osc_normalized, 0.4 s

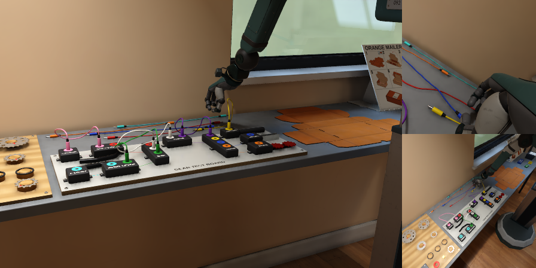R 250 -625 64, 24 0 -97, -5 -100 -1, 7, tips 18 31 107, 18 62 108, 6 44 74. Base. Camera 931 570 426, -45 -84 -31, -88 47 2

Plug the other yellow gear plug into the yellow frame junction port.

[0.008, -0.032, -0.222, 0.000, 0.000, 0.000, 0.85, 0.000, 0.000, 0.000, 0.000, 0.000, 0.000, 0.000, 0.000, 0.000, 0.000, 0.000, 0.000]
